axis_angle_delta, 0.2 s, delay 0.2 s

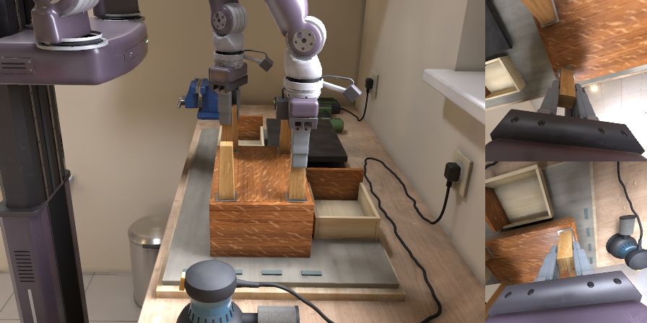R 494 -279 235, 0 0 -100, -3 -100 0, 28. L 355 -29 234, 0 0 -100, -45 -89 0, 28. Base. Camera 390 -1136 589, 0 92 -39, 100 1 1

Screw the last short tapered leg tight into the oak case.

right position: 0.0 -0.1 0.2; rotation: -0.10 -0.03 0.99 3.3; gripper: 4.7
left position: 0.0 0.0 0.0; rotation: -0.05 -0.01 1.00 3.2; gripper: 4.7
base: 0.0 0.0 0.0
